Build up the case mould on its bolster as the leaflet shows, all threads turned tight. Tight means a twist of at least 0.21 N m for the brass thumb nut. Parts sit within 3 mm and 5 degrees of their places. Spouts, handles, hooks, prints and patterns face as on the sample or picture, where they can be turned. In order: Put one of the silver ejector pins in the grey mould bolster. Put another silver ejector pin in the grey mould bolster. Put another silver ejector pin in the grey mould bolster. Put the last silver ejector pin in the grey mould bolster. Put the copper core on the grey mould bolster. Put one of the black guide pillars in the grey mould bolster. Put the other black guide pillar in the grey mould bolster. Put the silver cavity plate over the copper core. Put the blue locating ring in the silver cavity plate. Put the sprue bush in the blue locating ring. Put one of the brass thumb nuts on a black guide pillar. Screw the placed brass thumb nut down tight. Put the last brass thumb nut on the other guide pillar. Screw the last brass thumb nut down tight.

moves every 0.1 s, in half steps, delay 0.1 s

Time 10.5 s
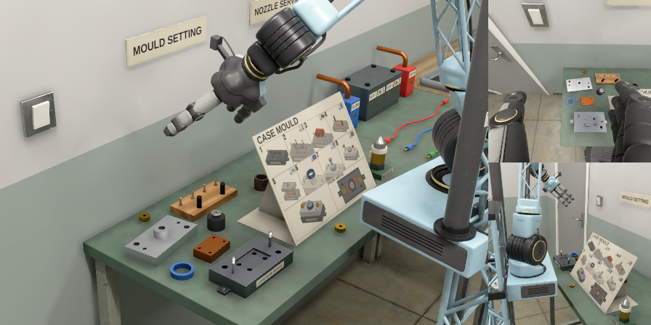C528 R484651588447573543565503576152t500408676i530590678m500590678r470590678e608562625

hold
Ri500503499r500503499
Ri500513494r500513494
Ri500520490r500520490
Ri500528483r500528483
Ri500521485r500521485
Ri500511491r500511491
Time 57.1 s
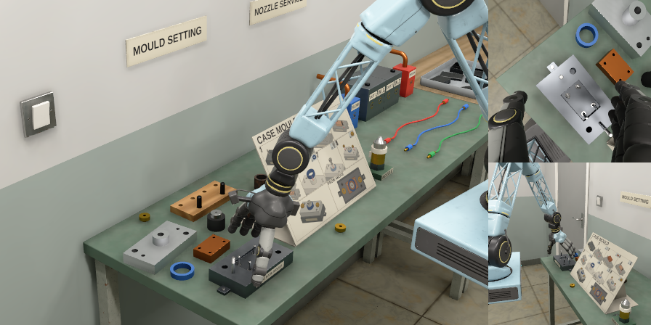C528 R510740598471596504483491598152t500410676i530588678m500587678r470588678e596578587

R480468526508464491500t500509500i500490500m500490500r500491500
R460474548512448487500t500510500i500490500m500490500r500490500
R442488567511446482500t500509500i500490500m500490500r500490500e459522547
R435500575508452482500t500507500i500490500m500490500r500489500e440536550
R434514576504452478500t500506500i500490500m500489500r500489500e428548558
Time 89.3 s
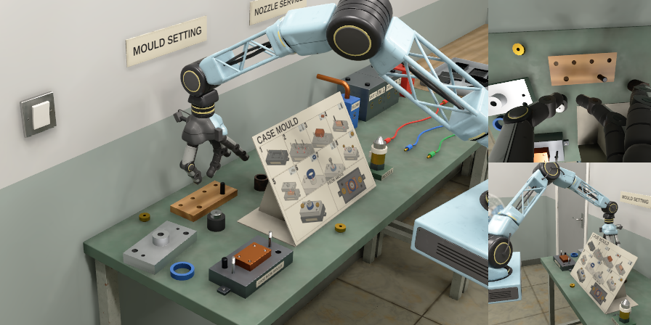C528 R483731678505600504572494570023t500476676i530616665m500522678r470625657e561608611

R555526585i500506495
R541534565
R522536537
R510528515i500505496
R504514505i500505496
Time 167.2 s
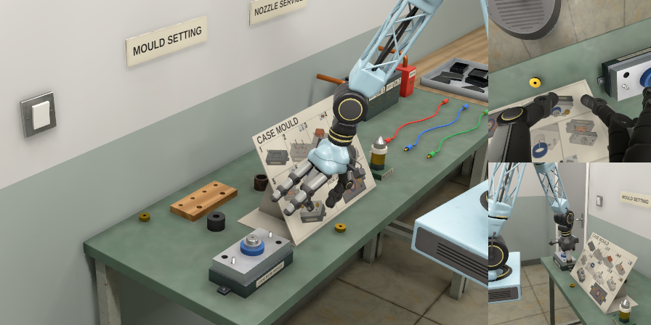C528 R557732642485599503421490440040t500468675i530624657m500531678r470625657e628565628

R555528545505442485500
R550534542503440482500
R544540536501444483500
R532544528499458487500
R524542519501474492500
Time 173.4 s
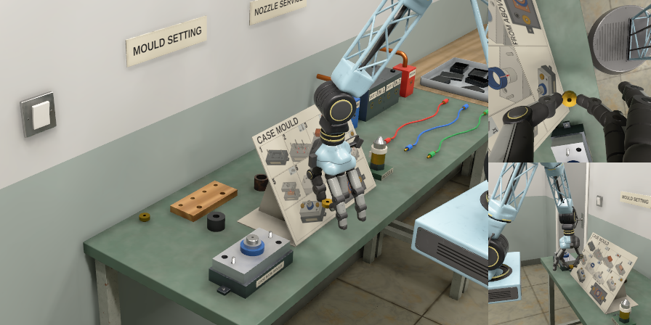C528 R555730641503599510565505424023t500475676i530595676m500521678r470595676e625570641

R426474448495432494500
R428476451495430497500
R429478453493430498500
R431482454490432498500
R433488457490432498500
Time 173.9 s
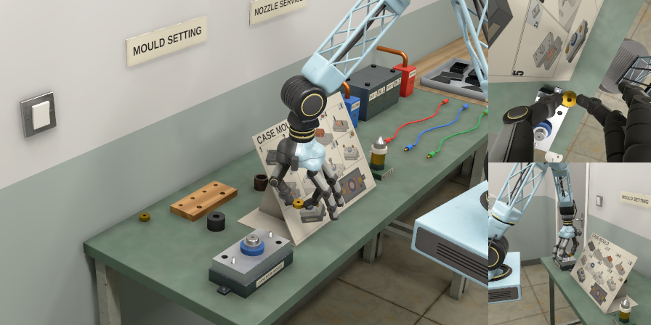C528 R536723628502600506598499480023t500475676i530595676m500521678r470595676e616577651

R444498464490436501500
R458510470491442502500
R469528477494462502500
R473546481497484503500
R481548487
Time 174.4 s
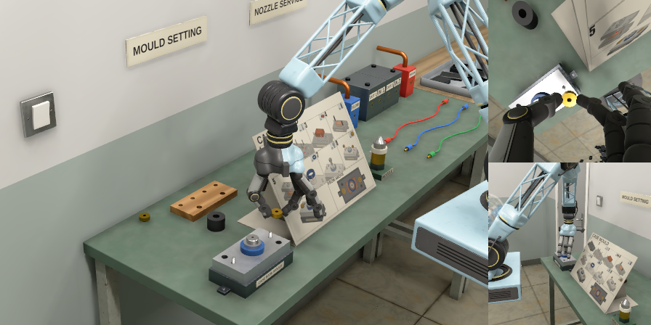C528 R524728620501600500597499523023t500475676i530595676m500521678r470595676e605588661

R493538495
R500520500
hold
hold
hold
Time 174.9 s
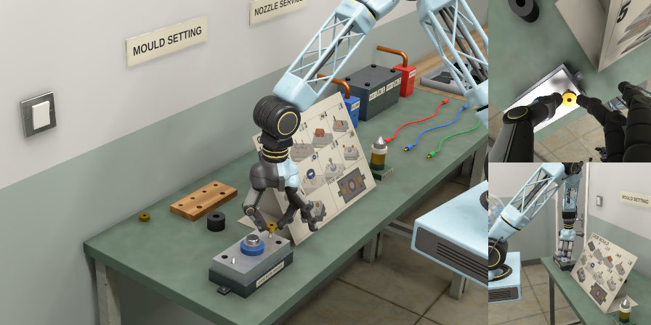C528 R523734619500600500597500522023t500475676i530595676m500521678r470595676e601590661

R500502500
R498504501499500498500
R497506503
R497508503
R500510500
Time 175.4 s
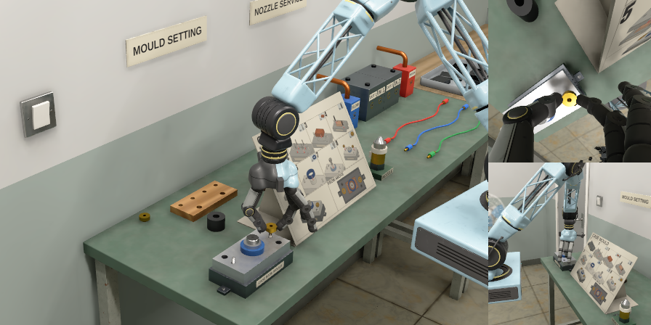C528 R522735620501600500597499522023t500475676i530595676m500521678r470595676e600592662

R500510500
R500508500
R500508500
R500508500
hold
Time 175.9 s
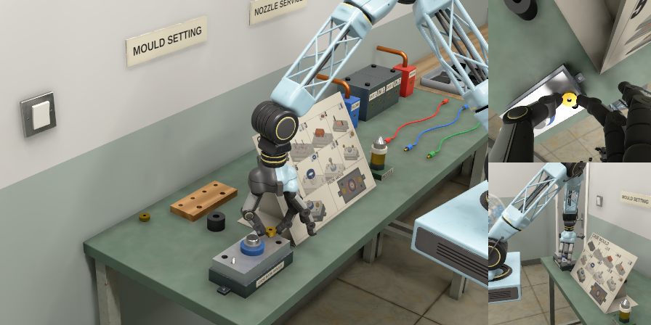C528 R522738620501600500597499522023t500476675i530595676m500521678r470595676e599593663

R500500500
hold
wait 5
R502500499500510500500
R502500499500524500500
R502500499500550500500
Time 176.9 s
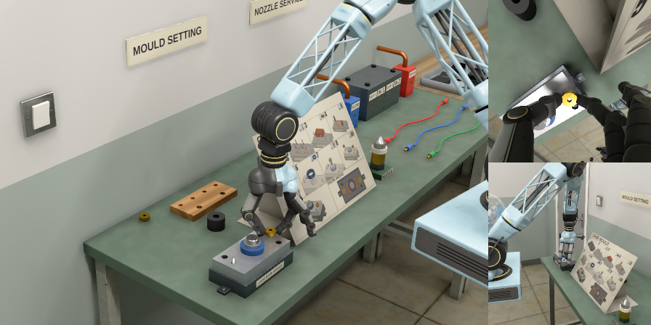C528 R522738620501600500599499517022t500476675i530595676m500521678r470595676e599592661

R502500499500576500500
R502500499500588500500
R500500497500588500500
R500500497500588500500
R500498497500590500500
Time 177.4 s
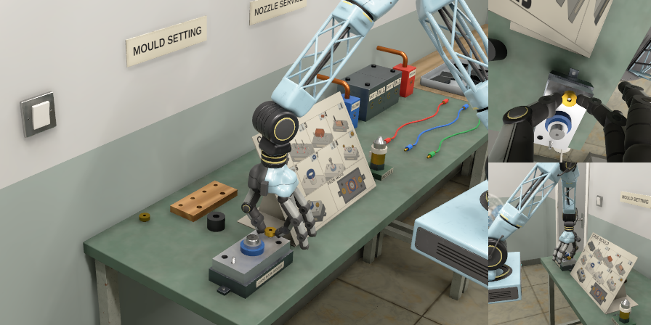C528 R522738620500600499585499447022t500475675i530595676m500521678r470595676e598586650

R500500497500590500500
R499500498500588500500
R499500498500588500500
R499498498500582500500
R499498498500552500500
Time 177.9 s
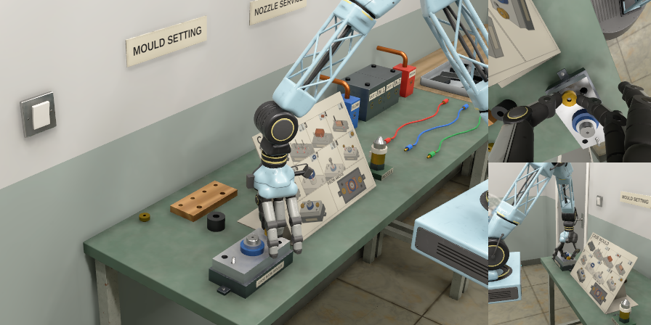C528 R522738619500600499517499401022t500475676i530595676m500521678r470595676e597582638

hold
hold
hold
R500500497500496500500t500505498m500494498
R500498497500492500500t500501500m500500501
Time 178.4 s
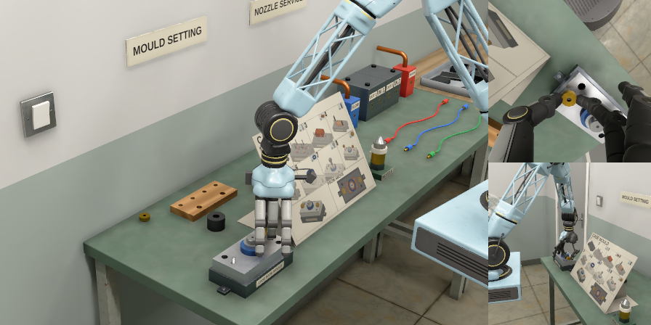C528 R522738619500600499502499400023t500475676i530595676m500521678r470595676e597581637

R499494498500482500500t500499500m500501500
R500492500500468500500
R502496499500438500500t500500499m500501499
R503500500500414500500t500500499m500501500
R501502502500402500500t500497500m500504500
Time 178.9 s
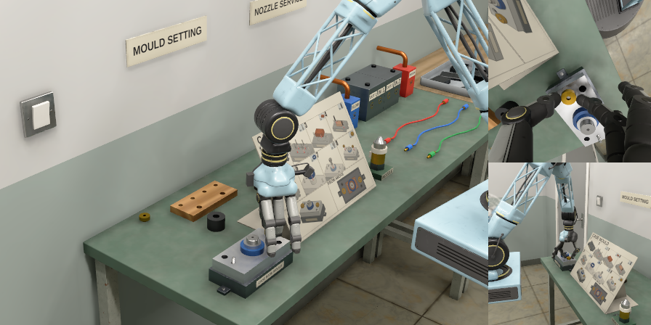C528 R522737619500600500545500411027t500472676i530595676m500523678r470595676e598583643

R500502500500400500500t500497500
R500502500500402500500i500507497m500504500r500507497
R501502502500402500500t500499500i500516491r500518490
R501504502499402498500i500517490r500520488
R501504502499402498500i500516490r500518488
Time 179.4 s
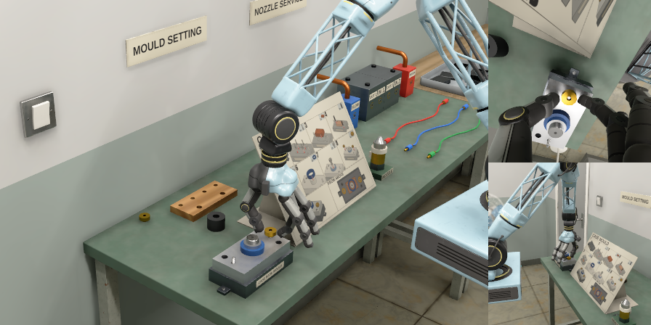C528 R523737619501600499599499483034t500470676i530608669m500527678r470610668e599589657

R498502501500414500500i500513491r500513490
R500500500500452500500i500510492r500509493
R500500500500486500500i500507494
Ri500505496r500503498
R500500500
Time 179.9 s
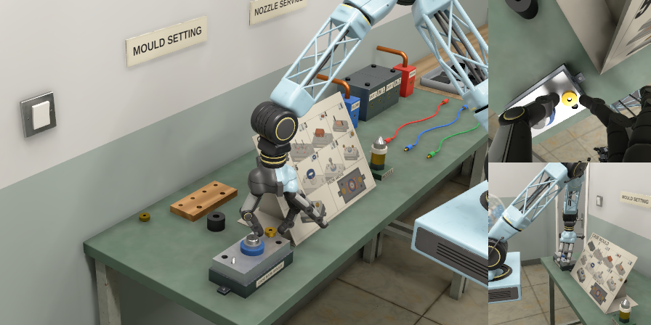C528 R522738620501600500597499524034t500470676i530624658m500527678r470624657e599593664

Rt500502500m500498500
R501500502t500505500m500496500
Rm500496500r500501499
R501498502498502501500t500501500m500499500
R502498499500504500500t500512496i500497503m500483494r500499500
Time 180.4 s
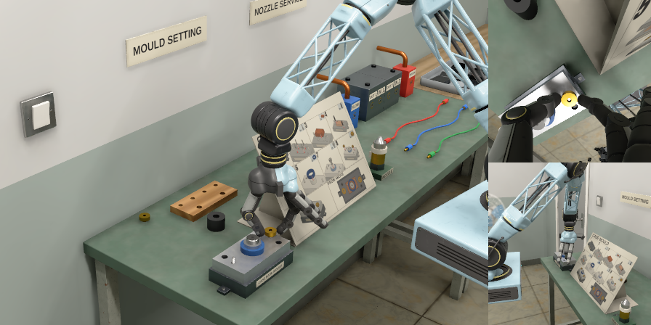C528 R522738620501600499597499523028t500473676i530625657m500524678r470623658e599593664

R503500500500506500500t500526489i500494505m500463482r500496503
R500500500500514500500t500536482i500493506m500451470r500493505
R500498500500532500500t500533484i500492506m500455473r500494505
R502498499500552500500t500531486i500492506m500457476r500496503
R502498499500574500500t500528487i500492506m500459478r500498502
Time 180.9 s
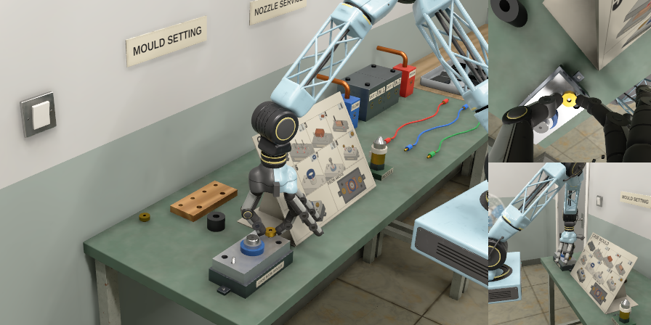C528 R522738620501600499600499499021t500476675i530615665m500520676r470611668e599591660

R502498499500590500500t500527488i500492505m500462480r500498501
R502498499500596500500t500526489i500492505m500463481r500498501
R502498499500596500500t500525490i500492505m500465483r500497502
R502498499501596502500t500524490i500492505r500495503
R502498499501598502500m500466484
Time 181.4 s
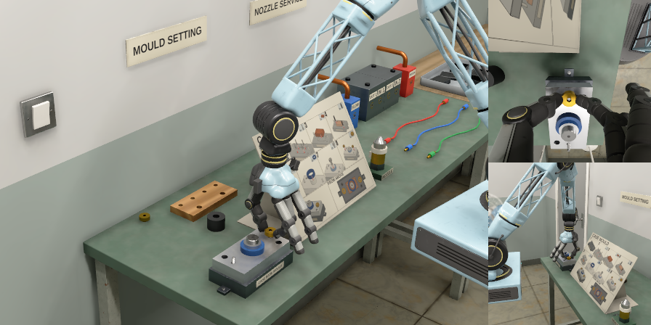C528 R522738620500600499562499422021t500476675i530603673m500520676r470606671e598584647

R500498500500600500500m500467484
R500498500500596500500t500524490i500499500r500498501
R500498500500562500500e497488460
R500498500500522500500t500523491i500499500m500468485r500498501
Ri500497501r500498501
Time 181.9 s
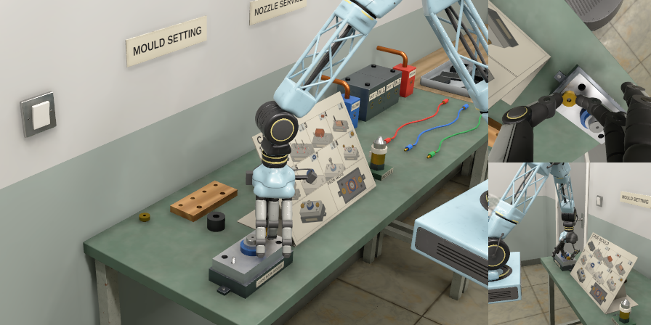C528 R522738619500600499501499400021t500476675i530599675m500520676r470602673e597581636

hold
Rt500518493m500474489r500498501
R502498499500498500500t500507498i500501500m500490497r500499500
R502498499500494500500t500499500i500502499m500500501r500501500
R502494499500484500500m500501500r500502499
R502492499500472500500
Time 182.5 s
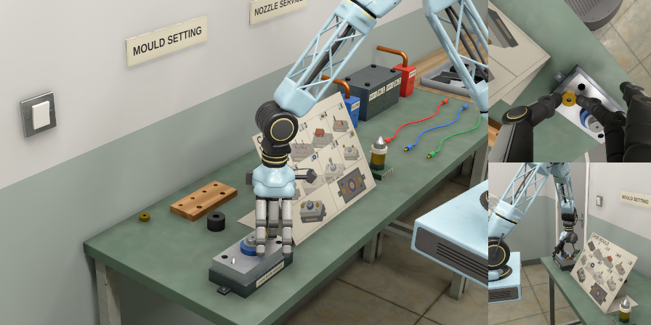C528 R522738619500600499505499400025t500473676i530598675m500522678r470602674e598581637

R500494500500444500500t500500499m500500499
R500498500500416500500t500499499m500502499
R501502502500404500500t500498499
R501504502500402500500m500502500
R500502500500400500500t500499501i500510495m500503501r500508495
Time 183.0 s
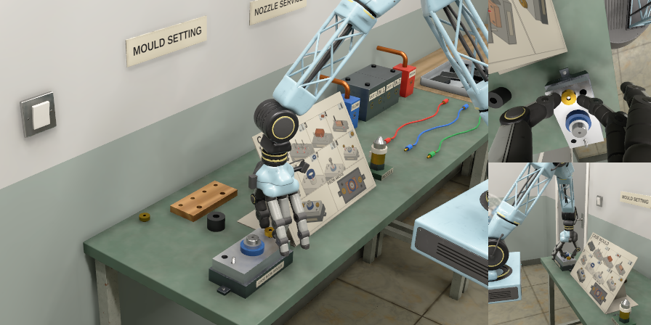C528 R523737619500600499566499425029t500472675i530598675m500524677r470602673e599585648

R501502502500402500500t500499501i500518489m500503501r500514491
R501504502500402500500i500518489m500503501r500515490
R500504503500402500500i500514489r500513490
R498504501500410500500t500499500i500510492r500509492
R500500500500446500500r500506494
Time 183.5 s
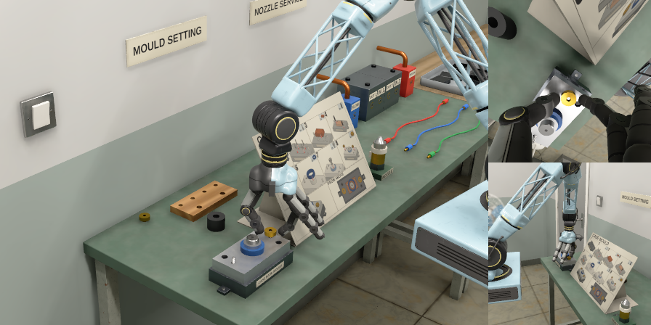C528 R522738620501600500600499508033t500470676i530619662m500527678r470619662e599592662

Ri500504497
Rr500502498
Ri500501499r500502499
Rt500501500m500499500
R500502500t500504500m500496500
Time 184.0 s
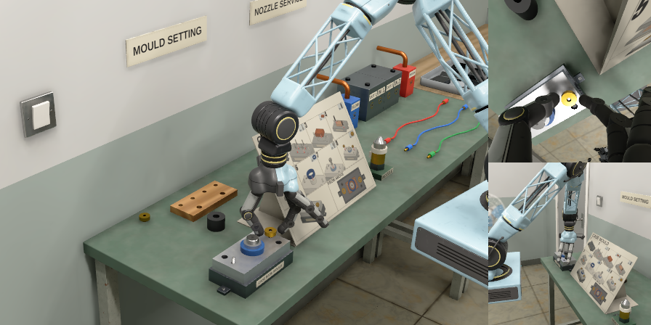C528 R523738620501600500597499523034t500470676i530624658m500527678r470625656e599593663

Ri500501499
R500500500500502500500t500504500m500496500
R501500502500504500500t500503499m500495498r500499501
R501500502500506500500t500519493i500499501m500472488r500496503
R500500500500514500500t500532485i500495504m500454473r500493506
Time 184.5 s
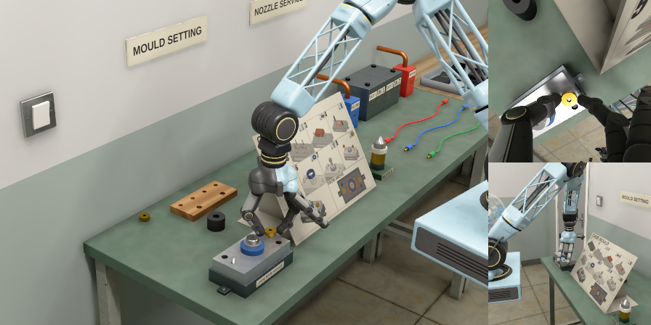C528 R523738620501600500598499521026t500473676i530623659m500523677r470625657e599593663

R502498499498530501500t500537481i500492507m500449467r500493506
R502498499498550501500i500491507m500450469r500492506
R502498499500572500500t500534483i500492506m500453471r500492506
R502498499500588500500t500531485i500492506m500456475r500492506
R502498499500594500500t500530486i500493504m500457476r500492505
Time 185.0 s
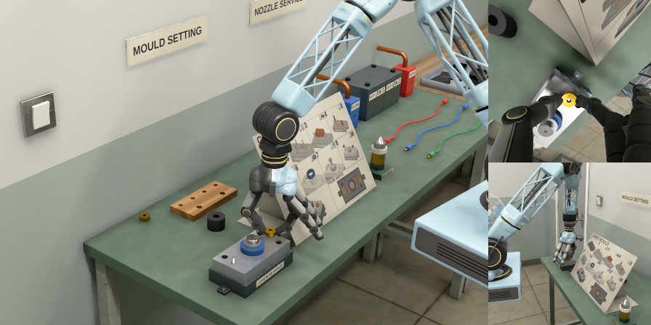C528 R523738620500600499597499475021t500476674i530612667m500520676r470613666e598588655

R502498499500596500500t500529487i500496503m500459478r500492505
R502498499500598500500i500498501
R502498499500598500500i500497502m500460478r500494503
R502498499500598500500t500528488i500499500m500460479
R500498500500596500500i500504497r500495502
